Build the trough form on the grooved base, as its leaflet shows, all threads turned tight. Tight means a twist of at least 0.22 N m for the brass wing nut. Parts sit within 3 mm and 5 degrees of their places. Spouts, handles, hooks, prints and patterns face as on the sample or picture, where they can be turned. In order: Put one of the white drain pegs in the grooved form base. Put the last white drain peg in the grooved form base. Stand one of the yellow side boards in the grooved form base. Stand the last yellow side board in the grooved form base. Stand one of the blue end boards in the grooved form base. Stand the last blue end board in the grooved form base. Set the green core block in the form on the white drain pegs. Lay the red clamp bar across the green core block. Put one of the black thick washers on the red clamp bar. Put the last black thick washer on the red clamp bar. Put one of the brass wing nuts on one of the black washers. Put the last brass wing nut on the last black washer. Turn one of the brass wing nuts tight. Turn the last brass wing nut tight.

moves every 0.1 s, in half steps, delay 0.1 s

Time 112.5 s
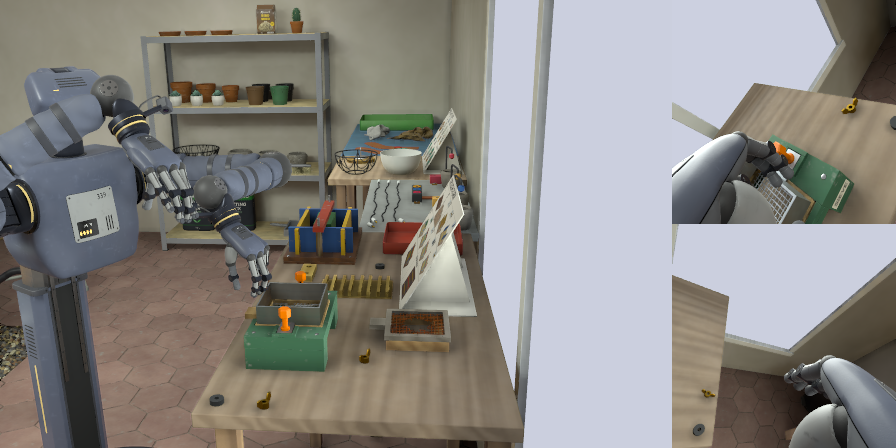C518 R419581535500600500582500442096t515488623i521606624m504606625r487607622l472604602e332568519 L443639580500600501418499558042t515482624i524425625m506425625r490460566l479461559e452593671

L478534399498508499500e473518413
L479536400498508499500
L480540403498508499500
L480548406500508500500
L482556411500508500500
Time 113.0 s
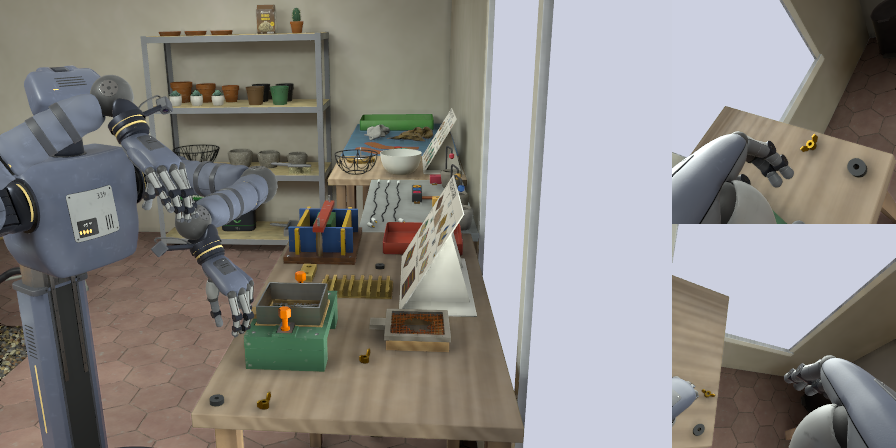C518 R419581535500600500582500442096t515488623i521606624m504606625r487607622l472604602e332568519 L437649553500600501423499564042t515482624i524425625m506425625r490460566l479461559e444598646

L484570425497506501500e456536440
L488574445496506499500
L495566471
L500552493
L503528502
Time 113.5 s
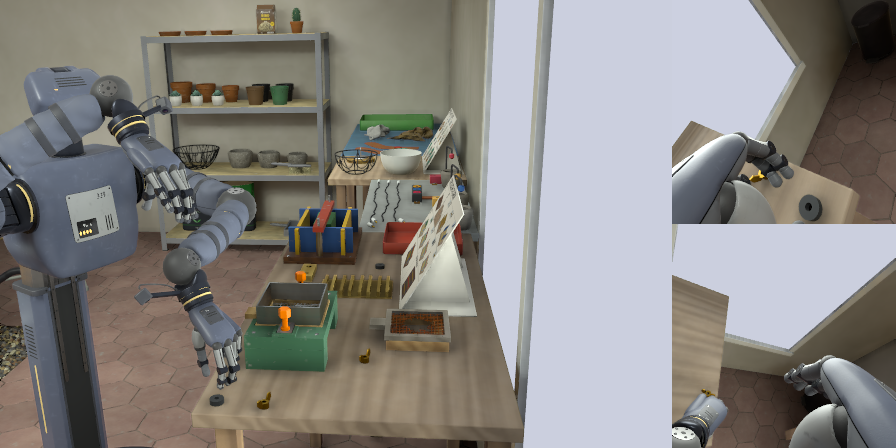C518 R419581535500600500582500442096t515488623i521606624m504606625r487607622l472604602e332568519 L433666535500600500427499568042t515482624i524425625m506425625r490460566l479461559e433608631

hold
hold
hold
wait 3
L501500503
hold
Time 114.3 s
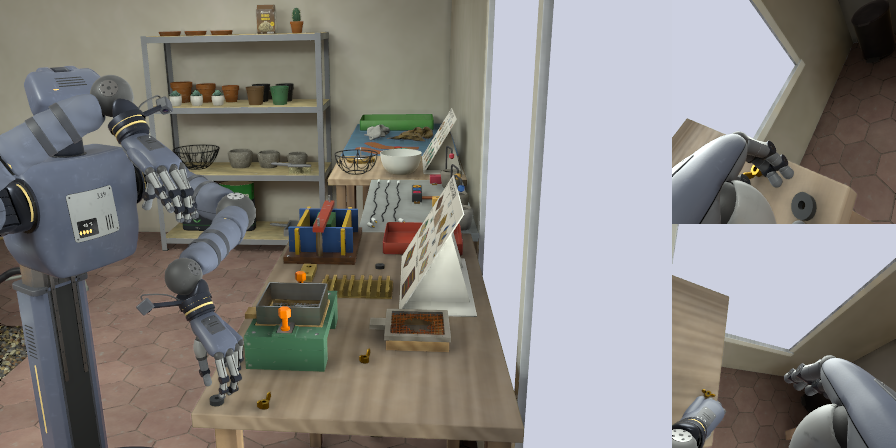C518 R419581535500600500582500442096t515488623i521606624m504606625r487607622l472604602e332568519 L434670535500600500427500568042t515482624i524425625m506425625r490460566l479461559e433610631

hold
L500506500502504501500
L497512501502510501500
L497518501500510500500
L499520502500508500500
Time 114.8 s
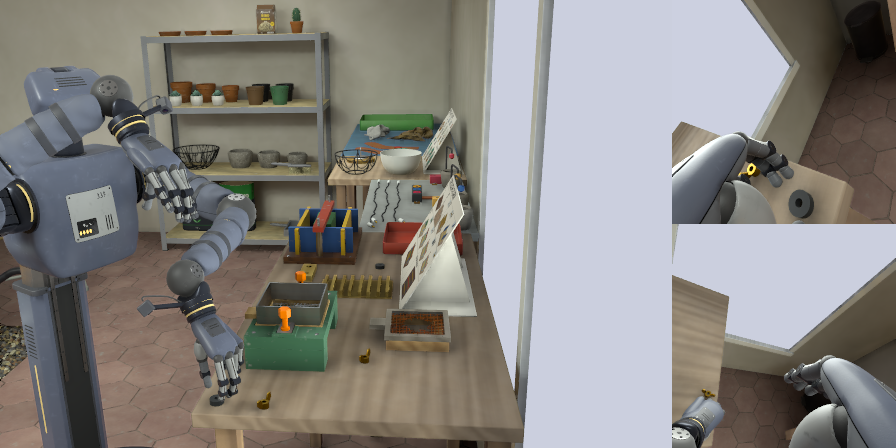C518 R419581535500600500582500442096t515488623i521606624m504606625r487607622l472604602e332568519 L433671535499600500430499571042t515482624i524425625m506425625r490460566l479461559e433611632

L500522500
L500520500
L500512500
hold
L500502500
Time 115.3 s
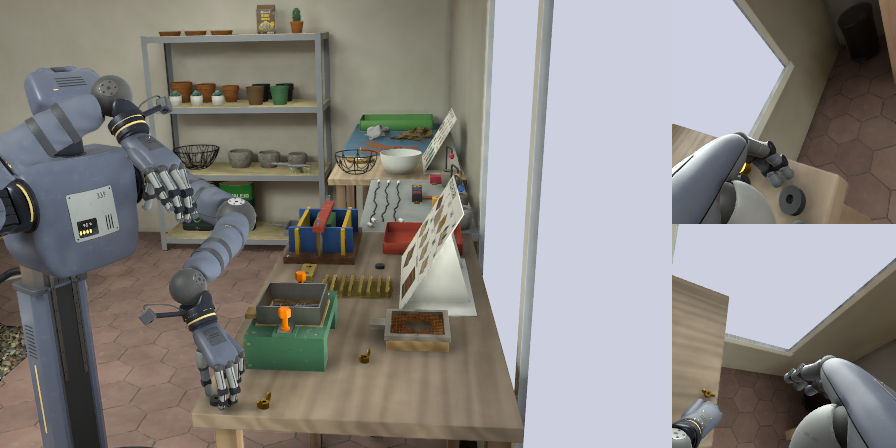C518 R419581535500600500582500442096t515488623i521606624m504606625r487607622l472604602e332568519 L434676535499600500432499573041t515482624i524425625m506426625r490460566l479461559e433614632

hold
Lt500497500i500503500m500503500
Lt500489500i500511500m500511500
Lm500511500
L499502502t500490500i500512500m500510500
Lt500498500i500505500
Lt500501500i500501500m500501500
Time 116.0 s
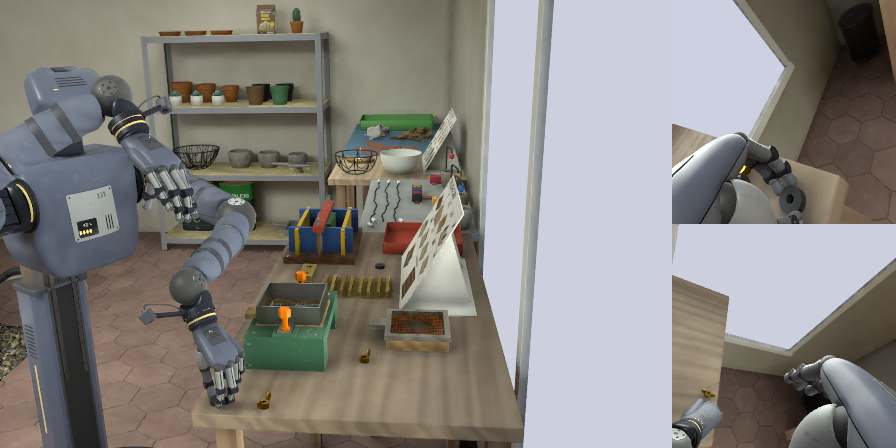C518 R419581535500600500582500442096t515488623i521606624m504606625r487607622l472604602e332568519 L434676535499600500432500573022t515473625i524436626m506436626r490460566l479461559e433614632

Lt501494499i499502499m500502499r500500499l500500499
Lt502488497i499504499m500504498r500500497l500500497
L499498502t502485496i499505498m500506497l501500497
L501480503i499506498r500500497
L502454504t501486496i499508498m500508497r500500497l501499498e512470508
